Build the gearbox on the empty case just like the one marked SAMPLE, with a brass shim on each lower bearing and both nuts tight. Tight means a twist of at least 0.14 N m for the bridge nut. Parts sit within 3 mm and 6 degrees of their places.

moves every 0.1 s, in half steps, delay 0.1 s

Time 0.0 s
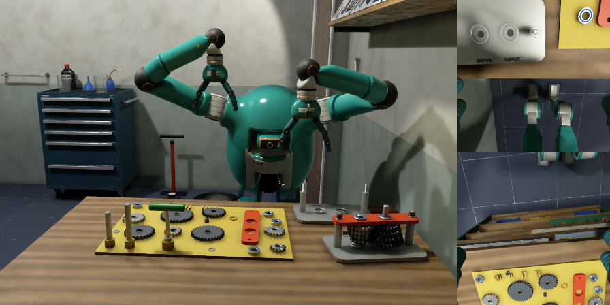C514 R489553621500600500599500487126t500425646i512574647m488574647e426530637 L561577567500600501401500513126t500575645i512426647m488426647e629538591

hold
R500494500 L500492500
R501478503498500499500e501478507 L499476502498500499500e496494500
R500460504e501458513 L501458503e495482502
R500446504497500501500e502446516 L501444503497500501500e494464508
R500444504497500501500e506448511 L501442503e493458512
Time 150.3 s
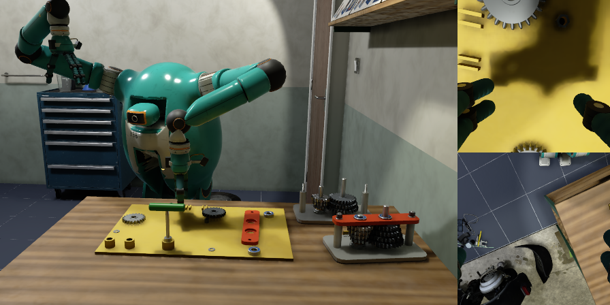C514 R360529607500600500589500455126t500425646i512574647m488574647e312506652 L463612540500600501508501400075t500547645i512455647m488455647e531521555

L392510490e400514454
L392514490e400518463
L398516490
L421520493
L447522498
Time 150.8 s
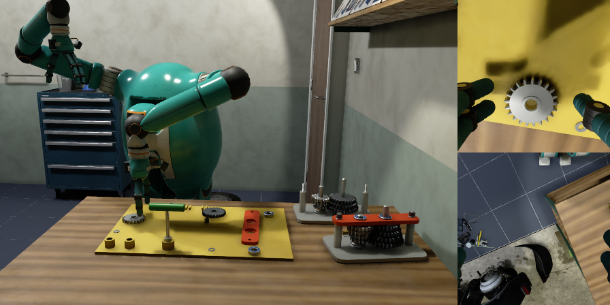C514 R360529607500600500589500455126t500425646i512574647m488574647e312506652 L435616537500600501508501400075t500547645i512455647m488455647e505526544

L475514498
hold
hold
hold
L502514501
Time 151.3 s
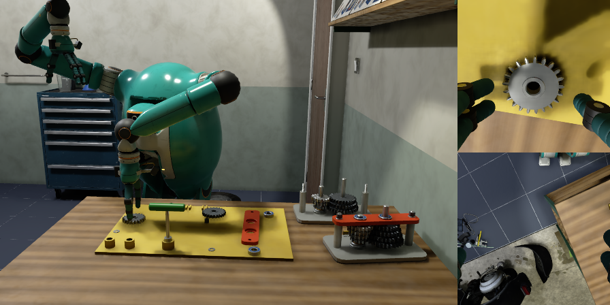C514 R360529607500600500589500455126t500425646i512574647m488574647e312506652 L430619537500600501508501400075t500547645i512455647m488455647e498529543

L502526501
L502528501
L502522501
L500514500
L500506500
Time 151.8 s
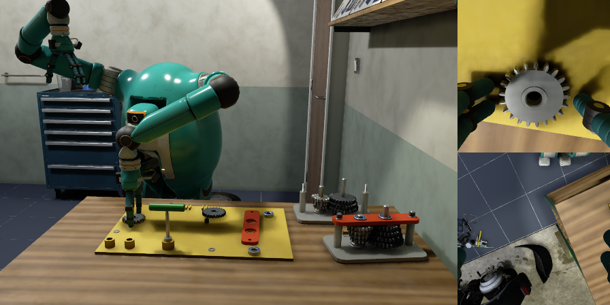C514 R360529607500600500589500455126t500425646i512574647m488574647e312506652 L431624537500600501508501400075t500547645i512455647m488454647e497532542

hold
Lt500495500i500505500m500505500
hold
Lt500495500i500505500m500505500
Lt500495500i500505500m500505500
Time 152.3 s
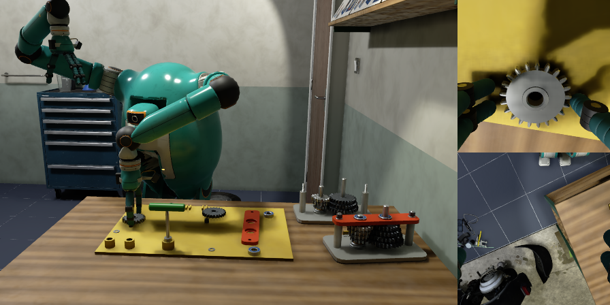C514 R360529607500600500589500455126t500425646i512574647m488574647e312506652 L431624538500600502508502400070t500543645i512456646m488456646e497532542

Lt500501500i500505500m500505500
Lt500501500i500505500m500505500
Li500505500m500505500
Li500505500m500505500
Li500505501m500505501
Lt500496500i500503501m500503501
Lt500489499i500508500m500507500
Lt500483498i500513499m500512499
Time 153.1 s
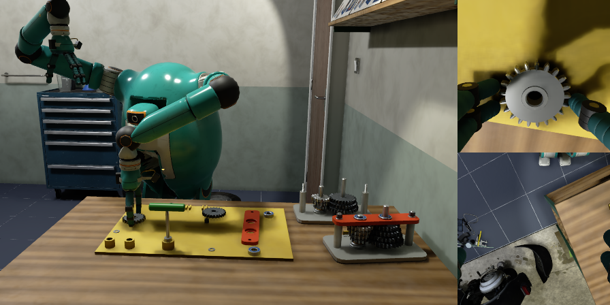C514 R360529608500600500589500455126t500425646i512574647m488574647e312506652 L431624538500600502508502400064t500541645i512460647m488460647e497532542

Lt500484497i500514498m500513498
Lt500484497i500518498m500514498
Lt500484497m500515498
hold
Lm500514498
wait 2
L502496496
L505484498
L522464500
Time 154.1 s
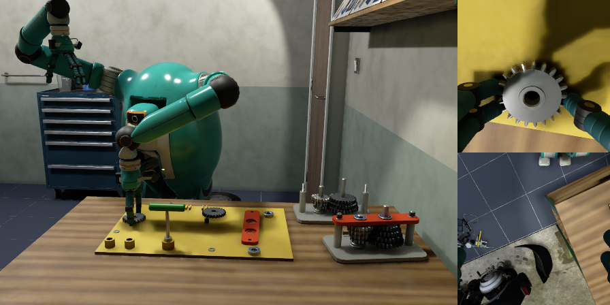C514 R360529607500600500589500455126t500425646i512574647m488574647e312506652 L431624537500600502508502400058t500537645i512462647m488463646e497532542

L543450505499502502500
L570452509
L591462511501502498500e584464526
L602468510501502498500e591466535
L602474510500504500500e595472543
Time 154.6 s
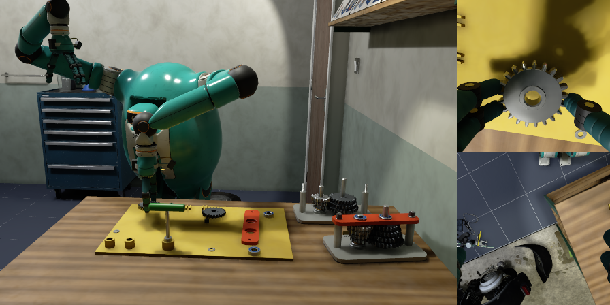C514 R360529607500600500589500455126t500425646i512574647m488574647e312506652 L445613539500600501507501400058t500538645i512462647m488464646e513524546

L604476510
L606478511501502498500
L606478511501502498500
L603480512
L603480512501502498500
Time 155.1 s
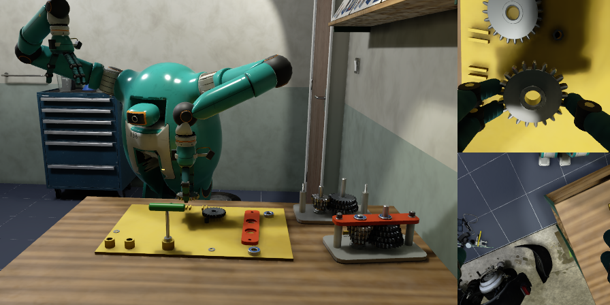C514 R360529607500600500589500455126t500425646i512574647m488574647e312506652 L473607542499600500504500400058t500538645i512462647m488464646e539518561

L605478513
L605478513501502498500
L603478512500504500500
L603478512
L603478512503502499500e539496590
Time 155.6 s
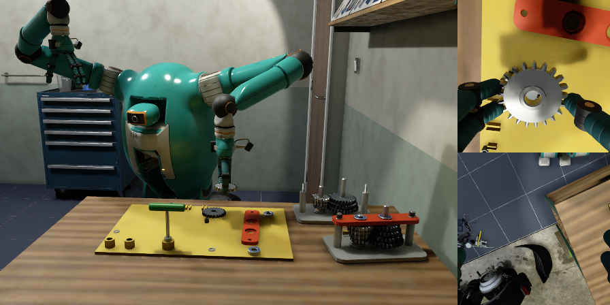C514 R360529607500600500589500455126t500425646i512574647m488574647e312506652 L501601545499600500502500400058t500538645i512462647m488464646e557514585

L604478510e532500585
L604478510501502498500
L603478512500502500500
L604480515500504500500
L603480512e509502562
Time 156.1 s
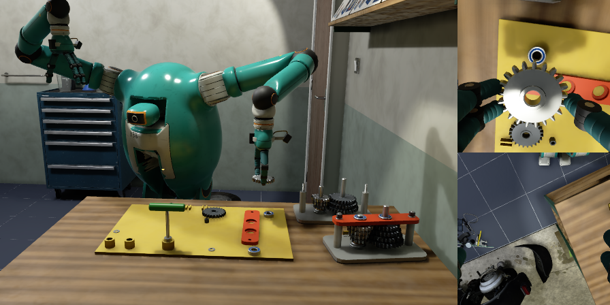C514 R360529607500600500589500455126t500425646i512574647m488574647e312506652 L529595548499600500500500400058t500538645i512462647m488464646e565513608

L604484510501502498500e507506552
L603494512e503504540
L595504511501502498500e502502527
L570518507e501504513
L540528503500502500500
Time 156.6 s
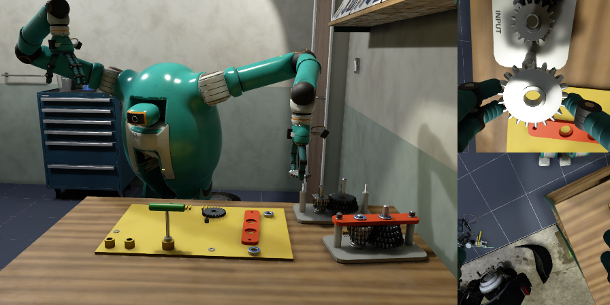C514 R360529607500600500589500455126t500425646i512574647m488574647e312506652 L557593551500600500498500400058t500538645i512462647m488464646e567514622

L517520501
L503504499
L499500502
hold
L502500501
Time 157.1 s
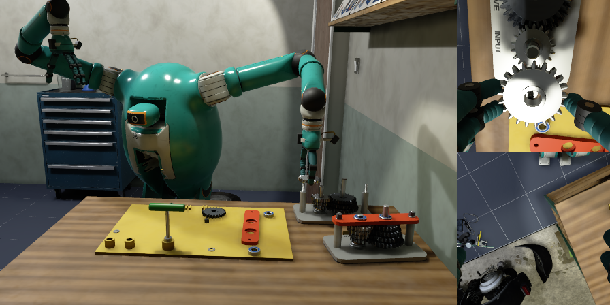C514 R360529607500600500589500455126t500425646i512574647m488574647e312506652 L562597551499600500497500400058t500538645i512462647m488464646e567514621

L515500500
L532500500
L540502502
L539506501
L528512501
